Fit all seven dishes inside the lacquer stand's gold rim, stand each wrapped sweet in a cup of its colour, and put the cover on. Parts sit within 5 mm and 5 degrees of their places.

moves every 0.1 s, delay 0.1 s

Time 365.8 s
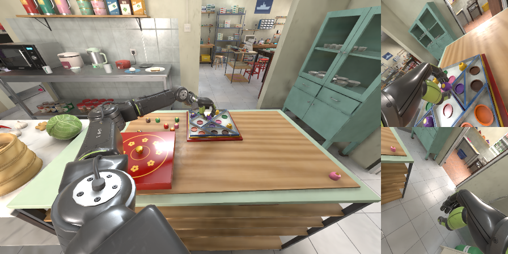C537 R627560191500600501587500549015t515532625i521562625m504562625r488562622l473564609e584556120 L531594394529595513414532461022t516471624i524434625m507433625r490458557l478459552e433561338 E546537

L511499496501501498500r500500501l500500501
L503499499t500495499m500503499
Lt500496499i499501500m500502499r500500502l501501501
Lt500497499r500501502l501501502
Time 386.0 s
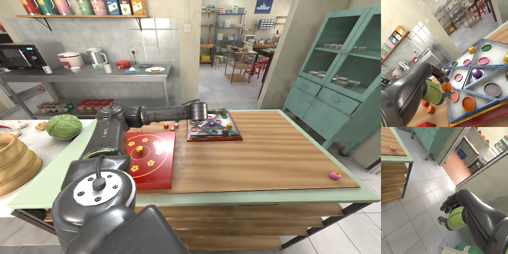C537 R627560191500600501587500549015t515532625i521562625m504562625r488562622l473564609e585556120 L510594386498594534504534406023t516472624i524435626m507434625r490459561l478460555e435562339 E546537

Lm500501499
Lt500497499r500500501
Lt500498499r500500501l500501501
Li499501499m500501500r500501502l500501502
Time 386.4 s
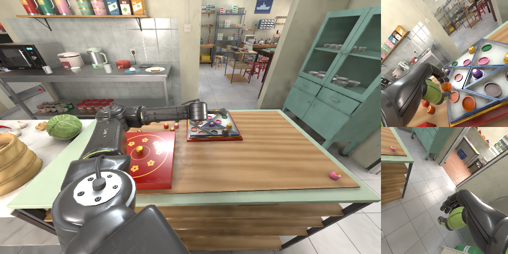C537 R627560191500600501587500549015t515532625i521562625m504562625r488562622l473564609e585556120 L510594386498594534504534406023t516472625i524435626m507434625r490459562l479460556e435562339 E546537

hold
L499500500t500497500
Lt500495499i500502499m500503499l501500500
Lt500493499i500503500r500499498l501499498
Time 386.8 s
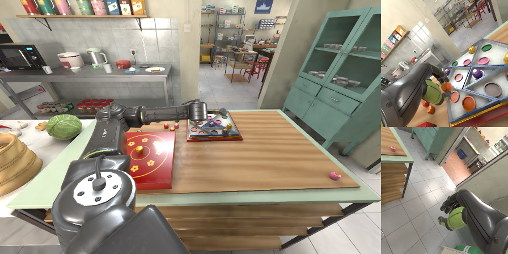C537 R627560191500600501587500549015t515532625i521562625m504562625r488562622l473564609e585556120 L510594386498594534504534406023t515472625i523434625m507434625r490460564l478461558e435562339 E546537

Lt500494499
Lr500500497l500500498
Lt500496499i500502499r500500498l500500499
L497503499t500497499i500501499m500501499r500500499
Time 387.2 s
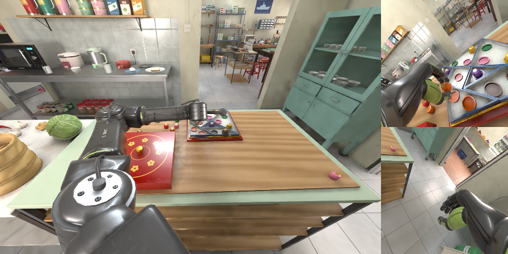C537 R627560191500600501587500549015t515532625i521562625m504562625r488562622l473564609e585556120 L510594386498594534504534406022t515472625i524435626m507434625r490459561l479460555e435562339 E546537

L493508498501500499500t500498500m500501500r500500501l500500501
L492514498r500500502
L495518499t500496499m500502500
L499518499
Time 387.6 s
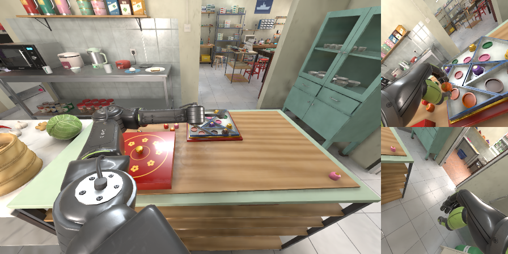C537 R627560191500600501587500549015t515532625i521562625m504562625r488562622l473564609e585556121 L508598386499594535505535406023t515472625i524435625m507434625r490459562l478460556e432563338 E546537

L500516500t501497499
L500511501t500499500i500501500m500501500
L500505502t500500501i500501500m500500499
Lt500502500i500498500m500498500
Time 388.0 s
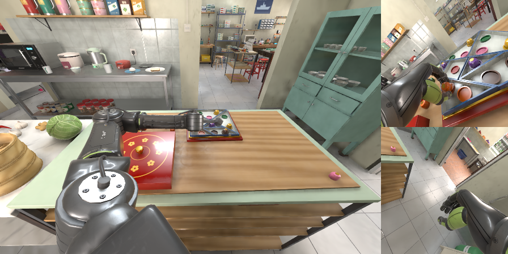C537 R627560191500600501587500549015t515532625i521562625m504562625r488562622l473564609e585556120 L508604386499594535505535406024t515473625i524434625m507434626r490459562l478460556e432564338 E546537

L500500501t500504500i500495500m500495500
hold
Lt500504500i500499500m500498500
hold
